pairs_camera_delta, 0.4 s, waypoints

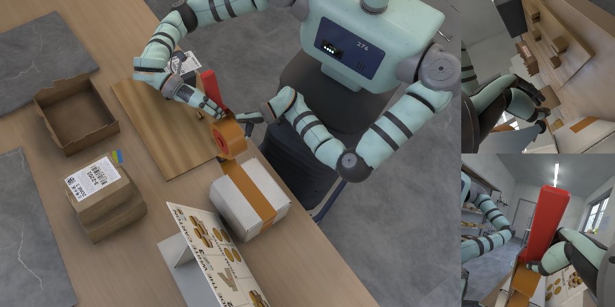R -34 -107 1189, 67 42 61, 47 40 -79, 16, tips 13 23 105, 17 51 106, 4 52 105. L 7 -33 1376, -44 90 -4, 89 43 -14, 14, tips 13 -23 105, 17 -50 106, 4 -50 106. Base. Camera 1282, 8 -47 -88

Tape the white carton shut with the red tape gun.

R: position x=-3 y=-3 z=+1 rotation rx=-1.9 ry=+1.0 rz=-1.1 grip=-15 thumb thumb_x=+4 thumb_y=+34 thumb_z=-16 index index_x=-1 index_y=-24 index_z=-12 middle middle_x=+0 middle_y=-9 middle_z=-4 | L: position x=+0 y=+0 z=+0 rotation rx=-0.1 ry=+0.0 rz=+0.0 grip=-14 thumb thumb_x=+0 thumb_y=-8 thumb_z=+0 index index_x=+0 index_y=+8 index_z=+0 middle middle_x=+0 middle_y=+7 middle_z=+0 | base forward=+0 left=+0 turn_left=+0.0
